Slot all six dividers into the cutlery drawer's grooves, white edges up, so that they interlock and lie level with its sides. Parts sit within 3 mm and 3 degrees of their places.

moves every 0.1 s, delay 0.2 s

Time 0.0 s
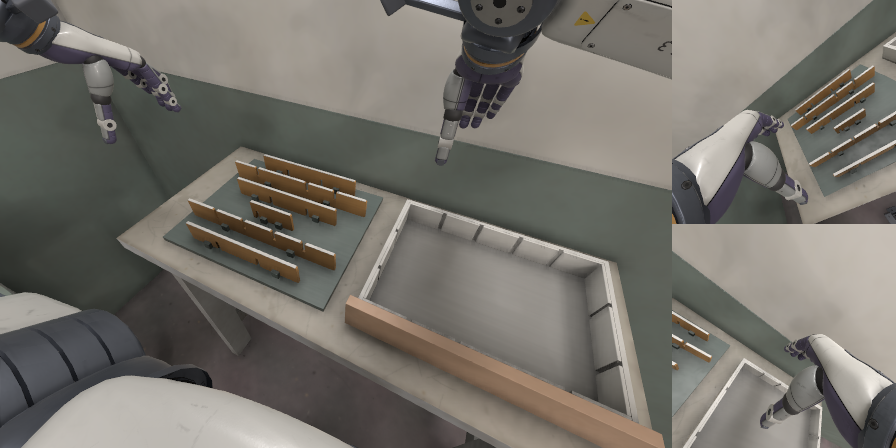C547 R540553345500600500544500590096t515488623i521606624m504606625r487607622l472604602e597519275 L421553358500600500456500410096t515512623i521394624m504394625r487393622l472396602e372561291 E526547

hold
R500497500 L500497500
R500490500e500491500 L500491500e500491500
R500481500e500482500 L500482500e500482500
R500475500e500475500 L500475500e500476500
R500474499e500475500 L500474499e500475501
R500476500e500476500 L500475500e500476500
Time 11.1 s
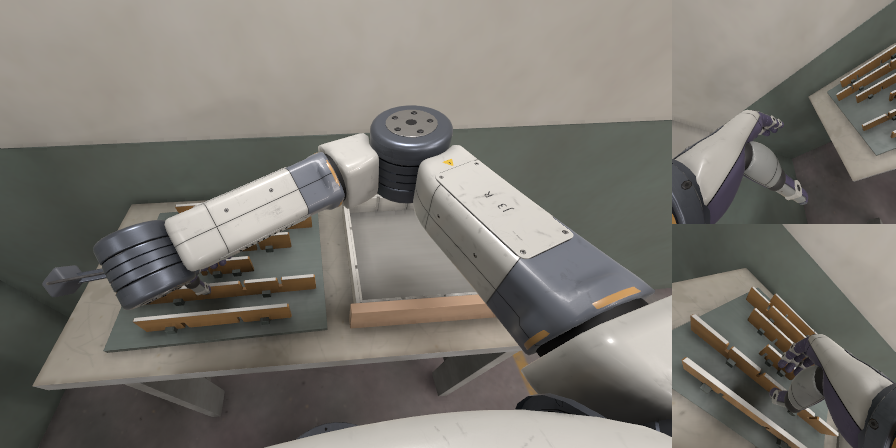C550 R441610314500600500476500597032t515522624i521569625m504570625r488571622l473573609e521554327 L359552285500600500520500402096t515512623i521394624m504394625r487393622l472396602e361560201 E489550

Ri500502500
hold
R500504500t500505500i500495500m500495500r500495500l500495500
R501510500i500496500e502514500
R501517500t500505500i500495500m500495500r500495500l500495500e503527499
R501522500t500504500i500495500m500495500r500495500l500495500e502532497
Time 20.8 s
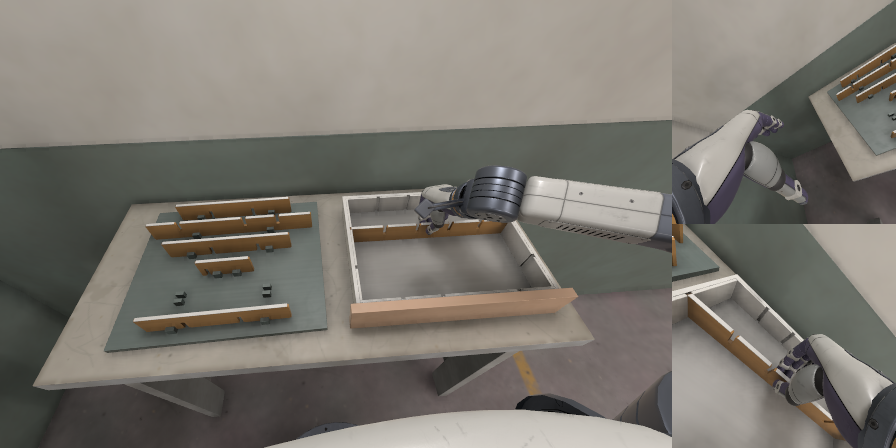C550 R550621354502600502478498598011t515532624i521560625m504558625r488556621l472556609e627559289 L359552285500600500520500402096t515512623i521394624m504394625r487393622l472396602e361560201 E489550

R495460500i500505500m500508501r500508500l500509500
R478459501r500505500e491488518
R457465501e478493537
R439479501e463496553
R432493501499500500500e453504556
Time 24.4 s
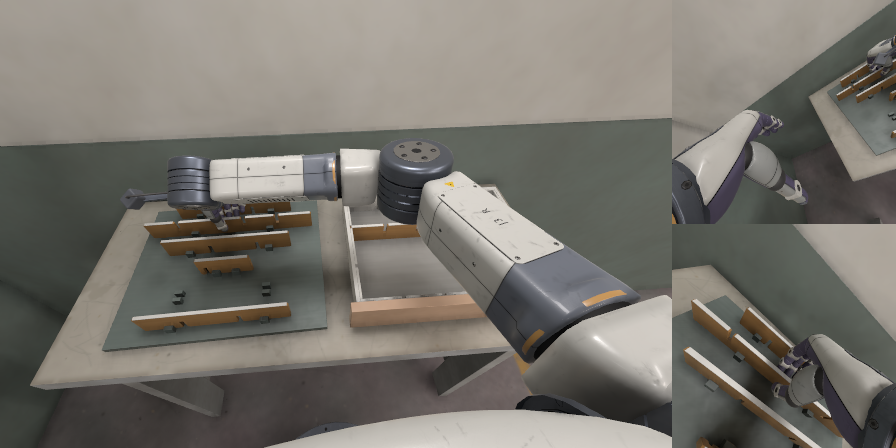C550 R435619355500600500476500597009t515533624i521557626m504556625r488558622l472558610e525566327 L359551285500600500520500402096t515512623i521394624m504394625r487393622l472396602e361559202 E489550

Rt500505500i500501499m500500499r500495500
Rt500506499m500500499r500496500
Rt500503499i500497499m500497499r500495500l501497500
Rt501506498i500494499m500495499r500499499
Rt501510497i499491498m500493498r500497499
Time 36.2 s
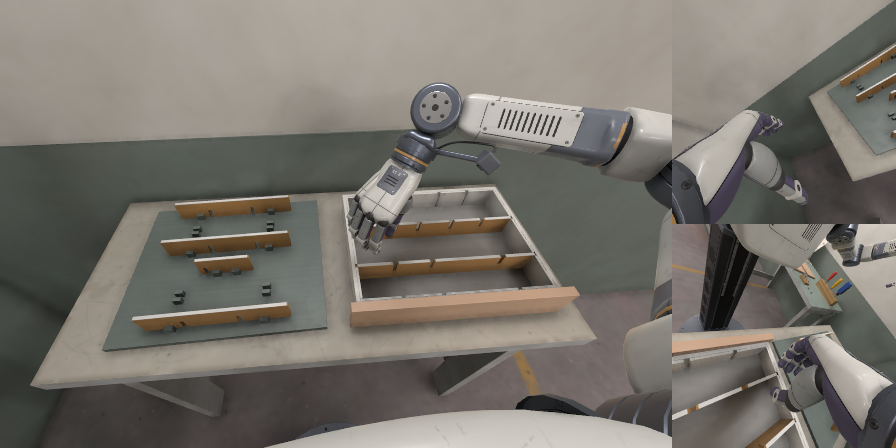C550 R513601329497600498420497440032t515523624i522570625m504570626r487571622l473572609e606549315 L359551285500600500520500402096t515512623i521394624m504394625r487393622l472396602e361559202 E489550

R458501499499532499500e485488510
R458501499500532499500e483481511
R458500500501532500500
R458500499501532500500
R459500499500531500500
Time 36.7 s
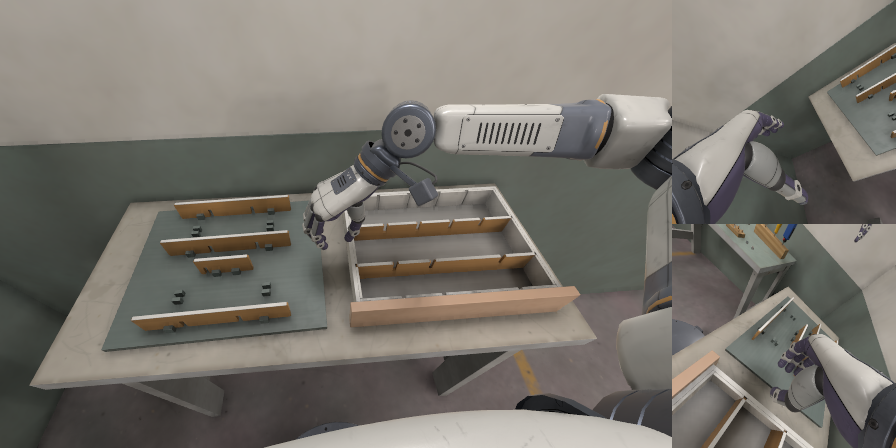C550 R494601328498600498401498486032t515523624i522570625m504570626r487571622l473572609e598542320 L359551285500600500520500402096t515512623i521394624m504394625r487393622l472396602e361559202 E489550

R460501499500531500500
R460501499500530499500
R459500500501531500500
R458500500501532500500
R458500500500533500500
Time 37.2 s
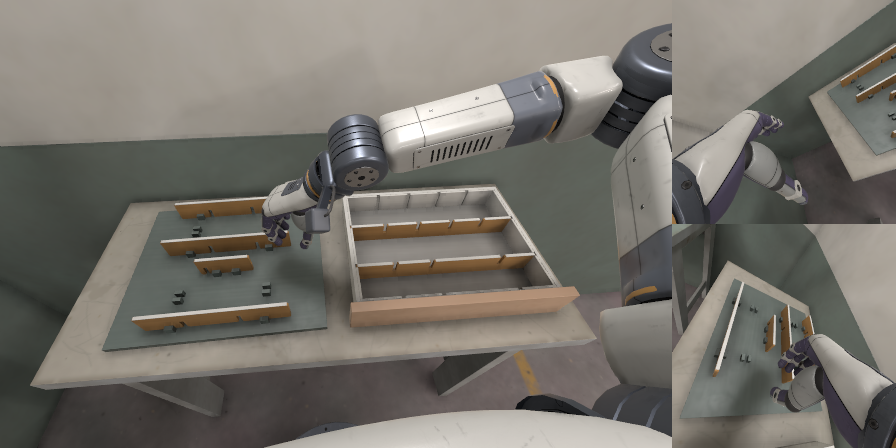C550 R474601328499600499407500537032t515523624i522570625m504570626r487571622l473572609e577532327 L359551285500600500520500402096t515512623i521394624m504394625r487393622l472396602e361559202 E489550

R457500500500533500500e435496508
R457500499500533500500
R458500499501532499500
R460501499500531499500
R462504499500530500500
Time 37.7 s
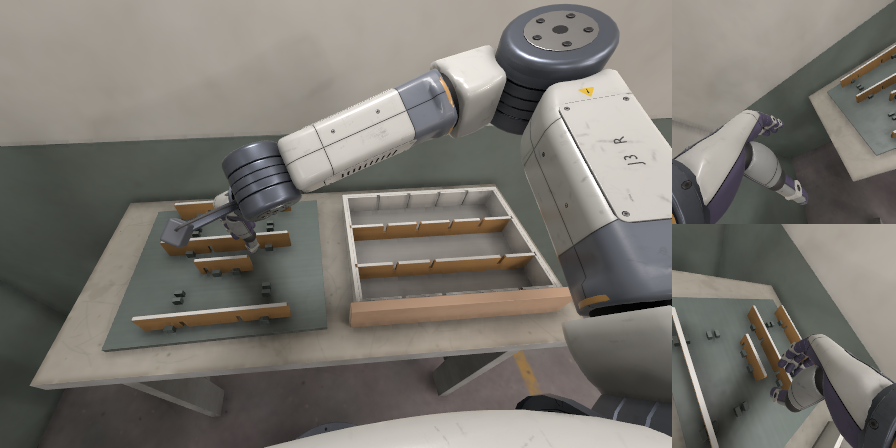C550 R453601328500600500442500581032t515523624i522570625m504570626r487571622l473572609e546531330 L359551285500600500520500402096t515512623i521394624m504394625r487393622l472396602e361559202 E489550

R469510499500524500500e452521493
R479516500501517500500e466531496
R489517500500509500500e482530499
R496513501500504500500e492521500
R500508500e498516501
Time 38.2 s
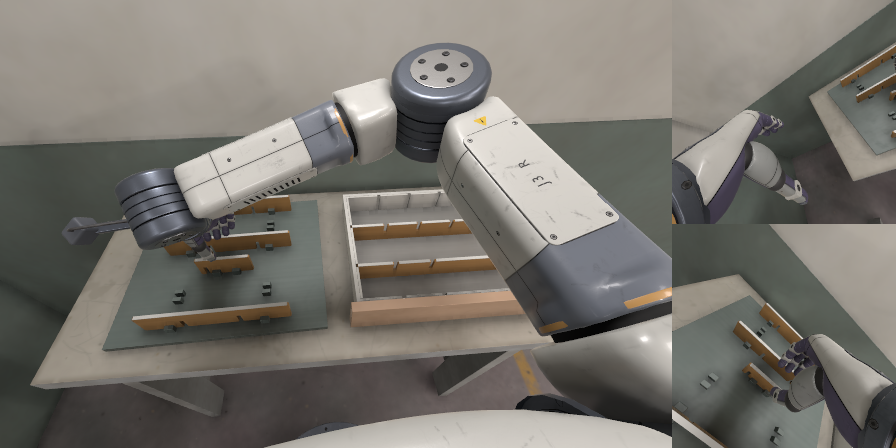C550 R439606327500600500475500597032t515523624i522570625m504570626r487571622l473572609e524541327 L359551285500600500520500402096t515512623i521394624m504394625r487393622l472396602e361559202 E489550

R500504500e502514502
Re501510501
R500501500e501511501
hold
hold
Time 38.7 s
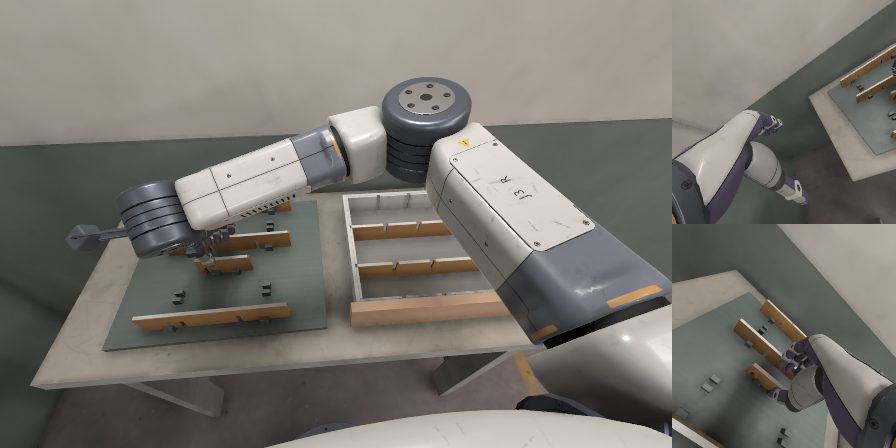C550 R439608327500600500475500597032t515523624i522570625m504570626r487571622l473572609e524548328 L359551285500600500520500402096t515512623i521394624m504394625r487393622l472396602e361559202 E489550

hold
hold
R500507502t500505500i499497500m500496500r500496500l500497500e501511501
R500514504t500506500i499496500m500494500r500494500l500495500e503522501
R500521503t500506500i500495500e503533500
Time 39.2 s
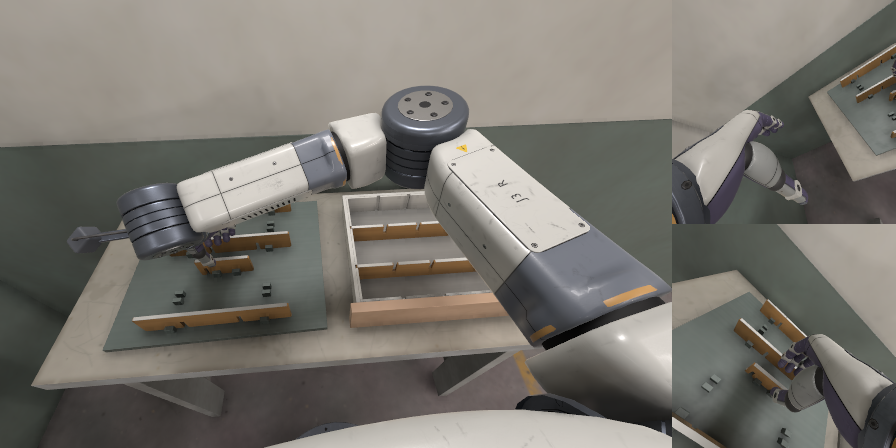C550 R439610327500600500475500597031t515524624i521570625m504570626r487570622l473572609e524550328 L359551285500600500520500402096t515512623i521394624m504394625r487393622l472396602e361559202 E489550

R500522502t500505500i500495500m500494500r501494500l500496500e503531499
R500519500t500504500i500495500m500494500r500494500l500496500e502526498
R500513500t500504500i500495500m500494500r500494500l500496500e501519498
R500506500t500505500i500495500m500494499r500494500l500496500e501515498
Rt500505500i500495500m500494499r500494500l500496500e500512498
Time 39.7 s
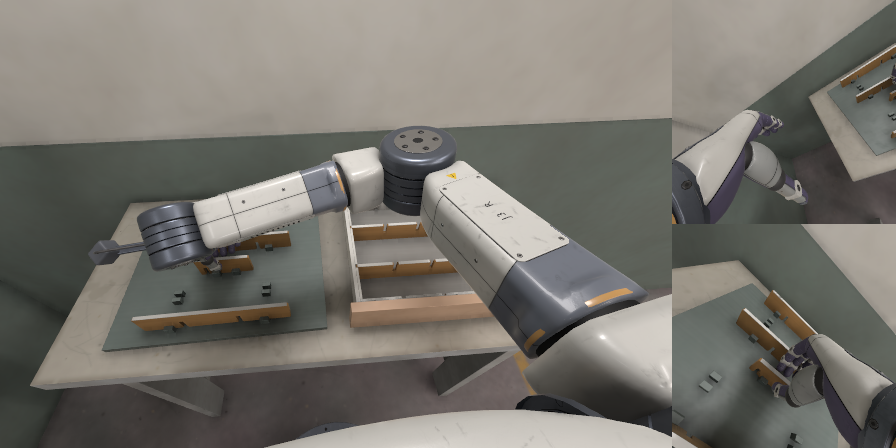C550 R439619328500600499475501597013t515533625i521561625m504559626r487559622l473564609e525563328 L359551285500600500520500402096t515512623i521394624m504394625r487393622l472396602e361559202 E489550

R500501500t500505500i500495500m500494500r500494500l500496500
Rt500505500i500495500m500495500r500494500l500496500
Rt500503500i500495500m499500500l500496500
Rt500502499i500497500m500499499r500497500l500495500
Rt500506498i500498499m500498499r500497500l500492500
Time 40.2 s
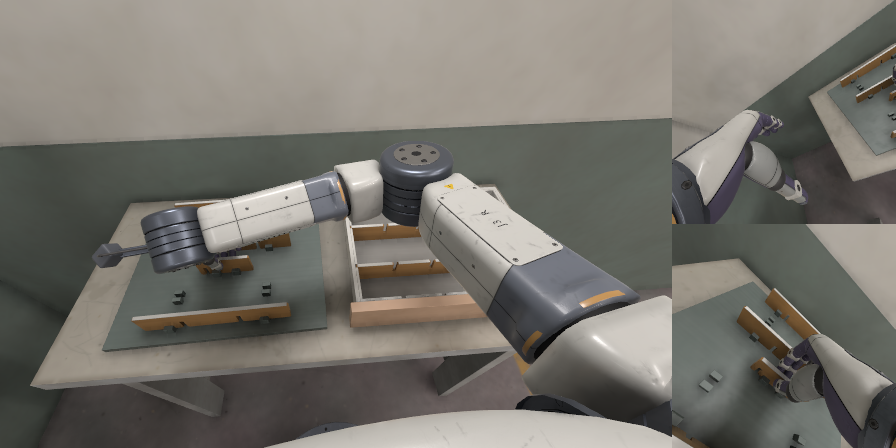C550 R439619328500600500475500597003t515536625i521556626m504554626r487551622l473558609e526567327 L359551285500600500520500402096t515512623i521394624m504394625r487393622l472396602e361559202 E489550

Rt501511496i500496498m500496499
Rt501514495i500495497r501497499
Ri499494498
Rm501496498
R500496500t501512496i499493498
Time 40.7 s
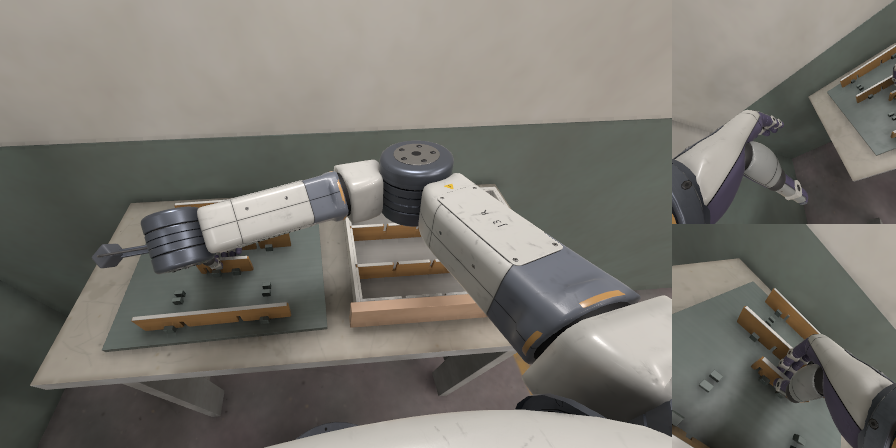C550 R439619328500600500475500597002t515538624i521556625m503553626r487550622l473551609e526567327 L359551285500600500520500402096t515512623i521394624m504394625r487393622l472396602e361559202 E489550

R500491500
R500480500
R500467500
R506457502501496500500
R517454505500489500500e525474510
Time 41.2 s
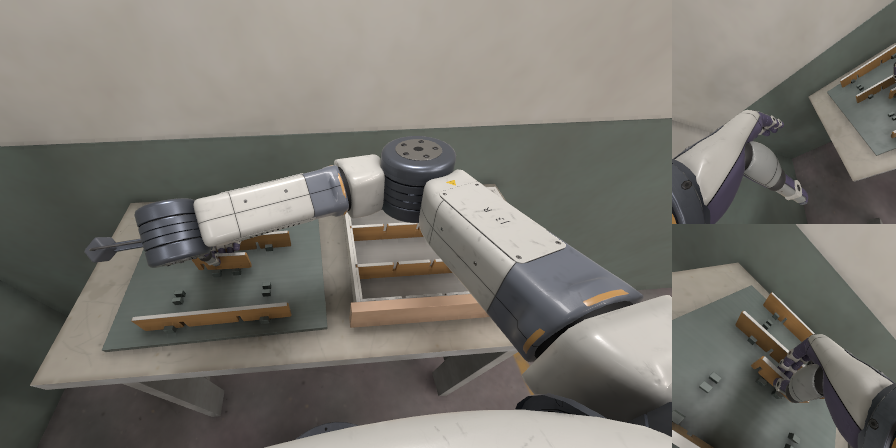C550 R439610328500600500475500597001t516538624i521556626m504553625r488549622l473551609e526563328 L359551285500600500520500402096t515512623i521394624m504394625r487393622l472396602e361559202 E489550

R532464509500481500500e546477513
R543481512500474500500
R551495514500470500500
R555499515499469500500
R557500515499469500500
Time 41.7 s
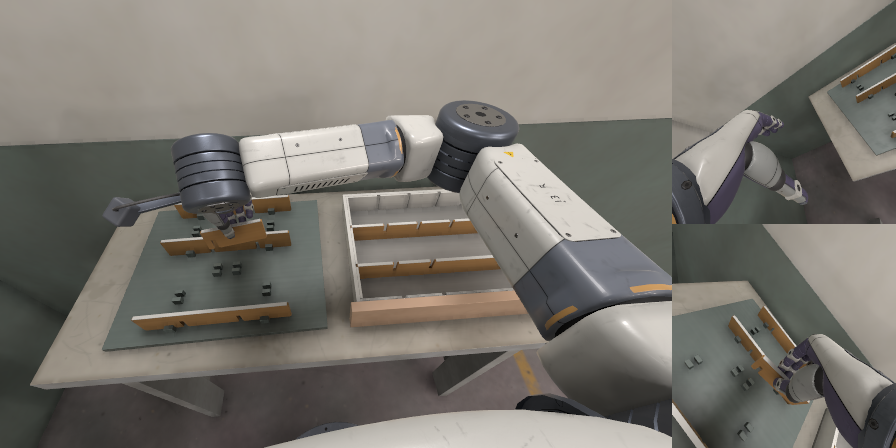C550 R458597334500600500440500580001t516538624i521556626m504553625r488549622l473551609e550556333 L359551285500600500520500402096t515512623i521394624m504394625r487393622l472396602e361559202 E489550

R559501516500469500500e582502484
R562501517500469500500
R565500518500469500500t499512496
R566500519500471500500
R567500520500473500500
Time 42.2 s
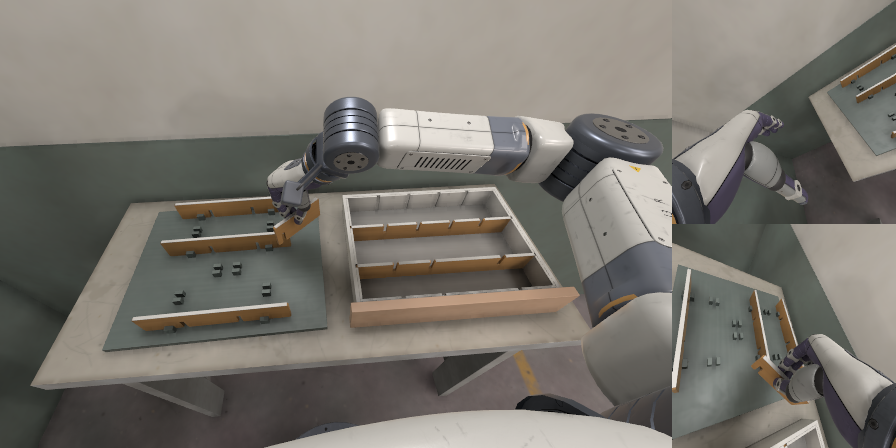C550 R488598342500600500408500538001t516538624i521556626m504553625r488549622l473551609e589558325 L359551285500600500520500402096t515512623i521394624m504394625r487393622l472396602e361559202 E489550

R566501519500475499500
R567501519500476499500
R567500518500479500500
R568500518500481500500e524500477
R566500518500483499500e519497481
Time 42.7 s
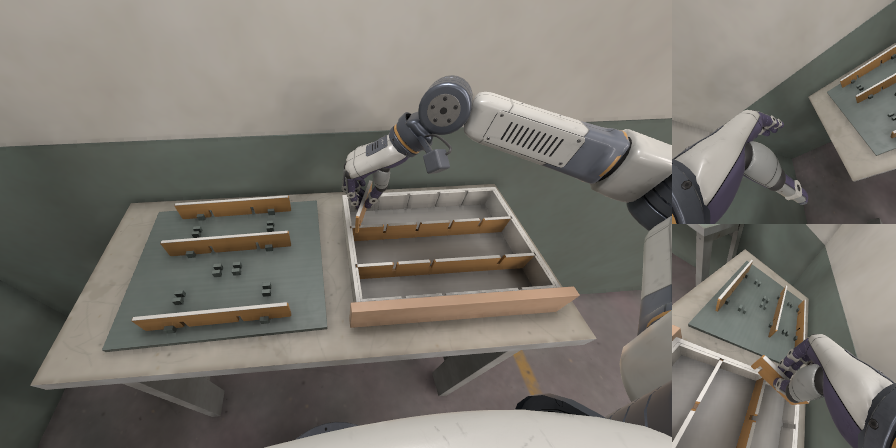C550 R518598351500600500400500503001t516538624i521556626m504553625r488549622l473551609e611560310 L359551285500600500520500402096t515512623i521394624m504394625r487393622l472396602e361559202 E489550

R567500519500485499500e515497484
R564501518500487499500e512498486
R561502517500490500500
R551505514500493499500
R538510510499495499500
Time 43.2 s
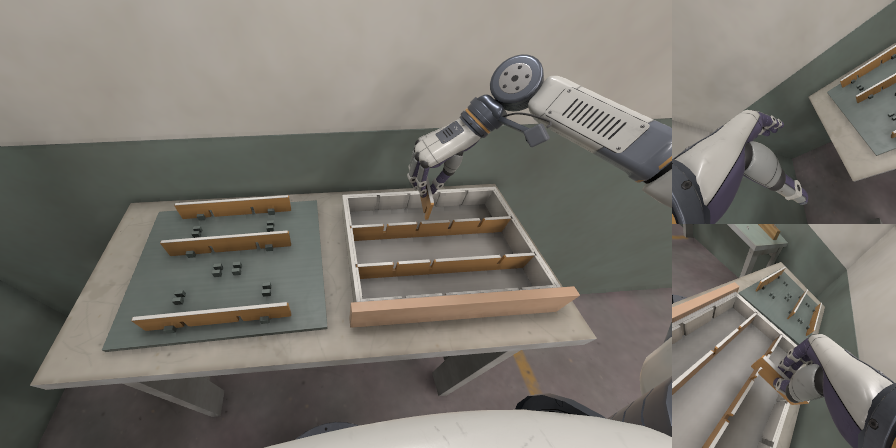C550 R551598360499600501402499479001t516538624i521556626m504553625r488549622l473551609e619559301 L359551285500600500520500402096t515512623i521394624m504394625r487393622l472396602e361559202 E489550

R523511507
R510510503
R503507501
R500504500
hold
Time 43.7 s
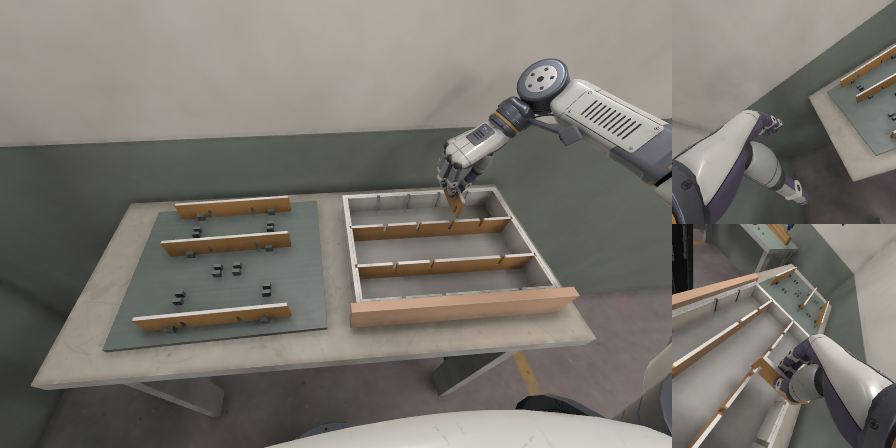C550 R562603363500600500403500475001t516538624i521556626m504553625r488549622l473551609e619560300 L359551285500600500520500402096t515512623i521394624m504394625r487393622l472396602e361559202 E489550

R499501500
hold
hold
Rt499511497i500493497m500496498
hold
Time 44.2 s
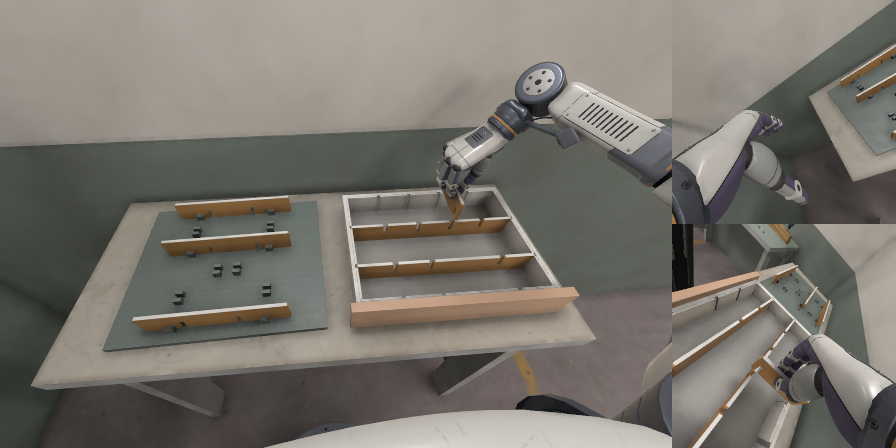C550 R562603363500600500403500475001t516538624i521556626m504553625r488549622l473551609e619560300 L359551285500600500520500402096t515512623i521394624m504394625r487393622l472396602e361559202 E489550

hold
R500501500
R501503500500498501500
R501506500
R501506501500497501500
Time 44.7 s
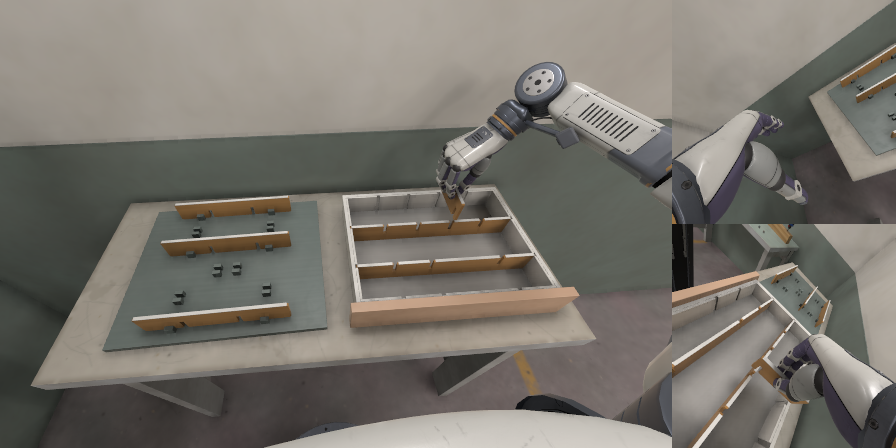C550 R562604363500600500403500474001t516538625i521556625m504553625r488549622l473551609e619560301 L359551285500600500520500402096t515512623i521394624m504394625r487393622l472396602e361559202 E489550

R500507501
R500506501499498501500
R500506500499498501500
R500506500
R500506500
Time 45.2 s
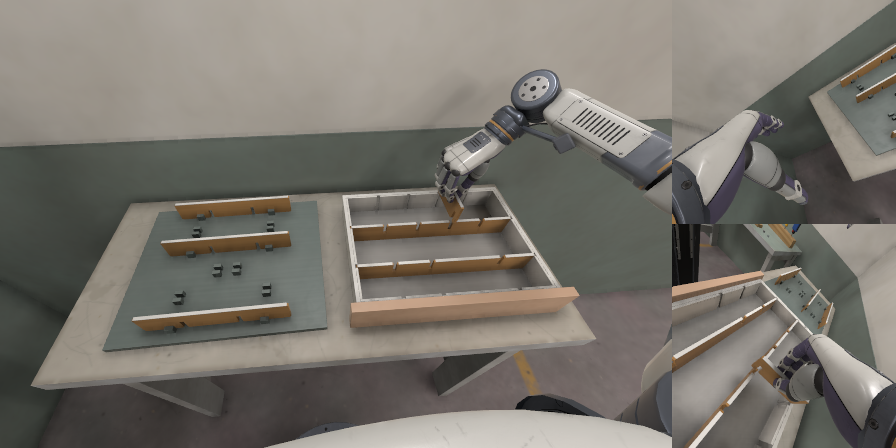C550 R562607363498600499404498470001t516538625i521556625m504553625r488549622l473551609e618562301 L359551285500600500520500402096t515512623i521394624m504394625r487393622l472396602e361559202 E489550

R500506500
R500506500
R500506500
R500506500
R500506500
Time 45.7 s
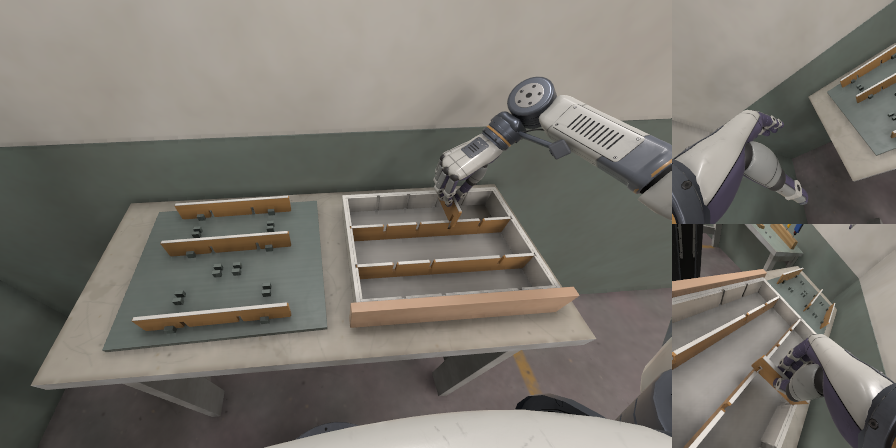C550 R562610363498600499405498470001t516538625i521556625m504553625r488549622l473551609e618563301 L359551285500600500520500402096t515512623i521394624m504394625r487393622l472396602e361559202 E489550

R500506500
R500506500
R499506500
R499505500
R499504500
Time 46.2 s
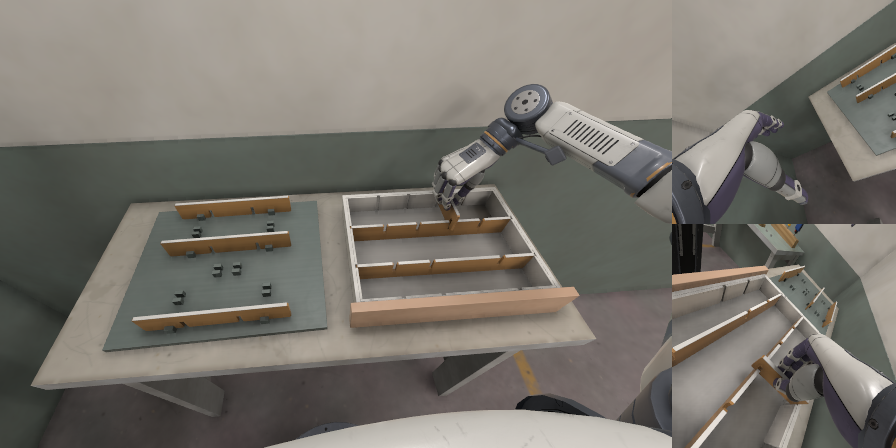C550 R562613363498600499405498470001t516538625i521556625m504553625r488549622l473551609e618564301 L359551285500600500520500402096t515512623i521394624m504394625r487393622l472396602e361559202 E489550

R501504500
R501503500
R501503500
R499503500
R499504500
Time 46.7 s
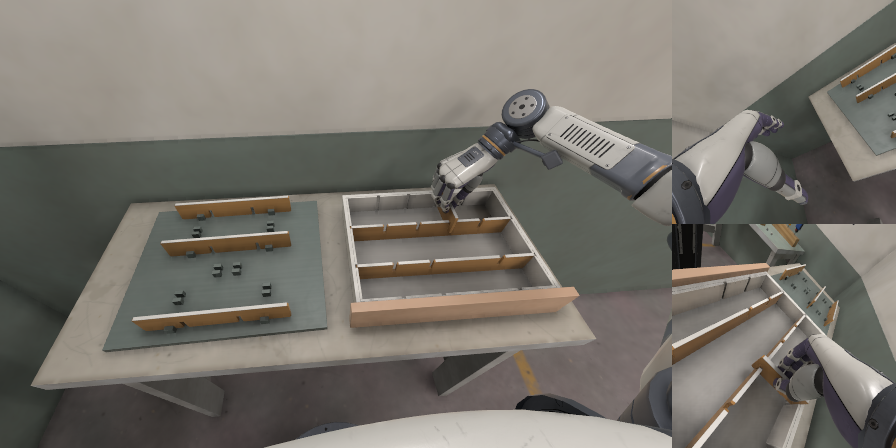C550 R562615363498600499405498470001t516538625i521556625m504553625r488549622l473551609e618564301 L359551285500600500520500402096t515512623i521394624m504394625r487393622l472396602e361559202 E489550

R500505500e500498501
R501505500
R500505500
R500505500
R500506500
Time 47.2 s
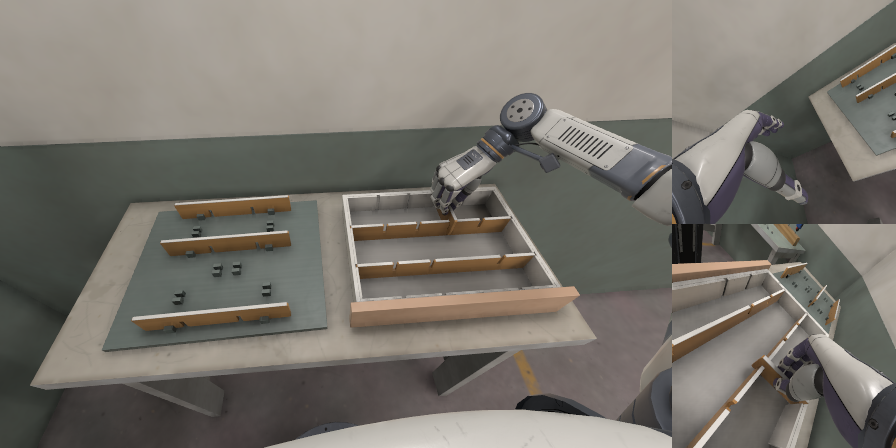C550 R562617363498600499405498470001t516538625i521556625m504553625r488549622l473551609e618564301 L359551285500600500520500402096t515512623i521394624m504394625r487393622l472396602e361559202 E489550

R500506500
R500505500
R500505500
R500504500
R500503500
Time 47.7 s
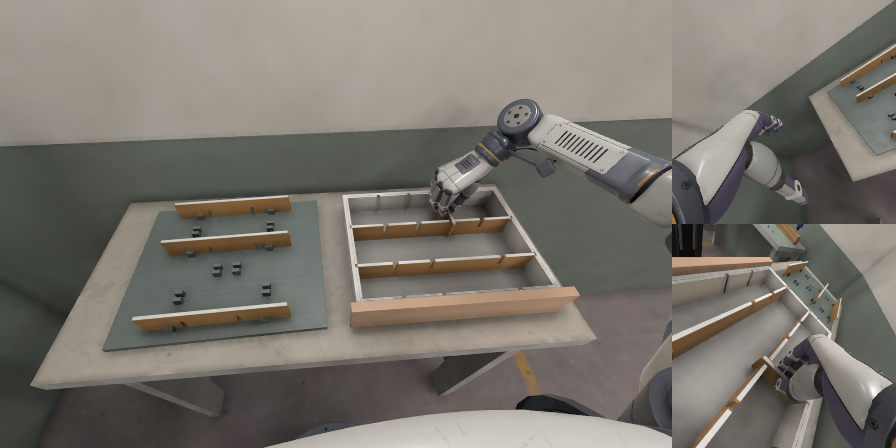C550 R562620363498600499405498470001t516538625i521556625m504553625r488549622l473551609e618565302 L359551285500600500520500402096t515512623i521394624m504394625r487393622l472396602e361559202 E489550

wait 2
R500502500t499508497i500495498m500497498r500499500
R500503500t500502500i500499500m500499500r500499500
R500502500t500499500i500501500m500502500r500501500l500501500
R500499500t500497500i500504500m500504500r500504500l500504500
R500493500t500495500i500506500m500507500r500507500l500506500
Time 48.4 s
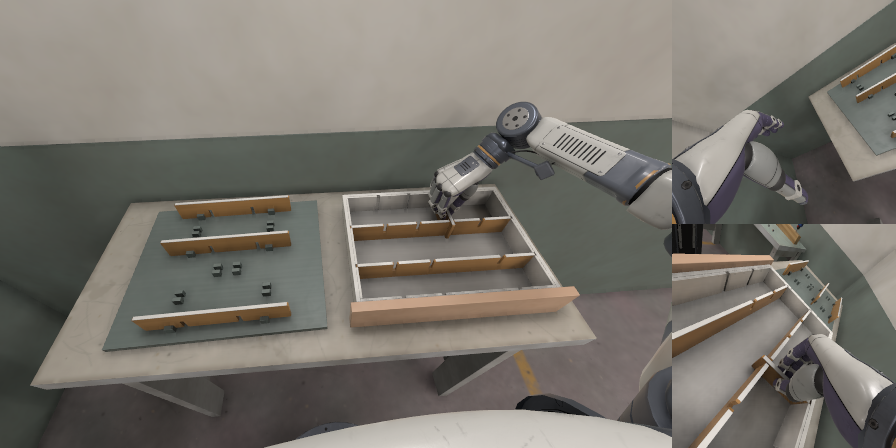C550 R562621363498600499405498470003t516536625i521557626m504553625r488549622l473551609e618565302 L359551285500600500520500402096t515512623i521394624m504394625r487393622l472396602e361559202 E489550

R500484500t500485499i500516500m500516500r500520500l500519500
R500471500t500488499i500511500r500518500
R496460498500501500500t500492499r500512499
R481459491500502500500m500503500r500505499l500506500
R463465481500504499500e503489498
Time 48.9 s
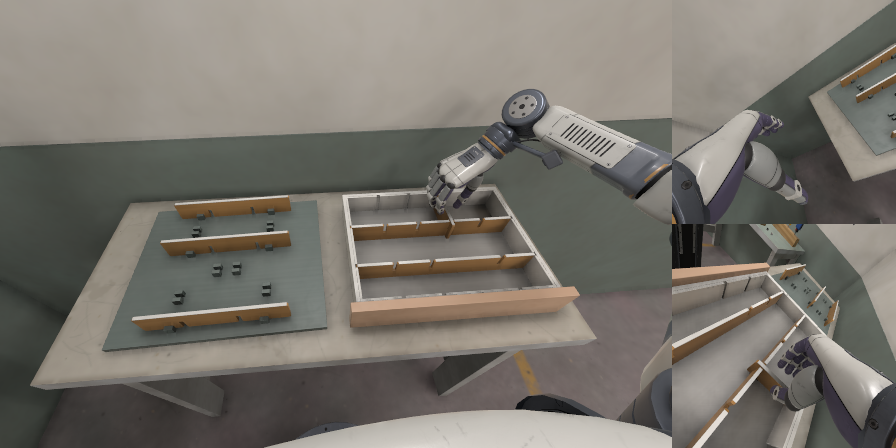C550 R561608363498600499404498471032t516523624i521570625m504570625r488569622l473570609e618562301 L359551285500600500520500402096t515512623i521394624m504394625r487393622l472396602e361559202 E489550

R447479473500507499500r500501500e501493500
R439492469500509500500e499496502
R436500468500511500500
R436500468500514500500
R436500467500516500500
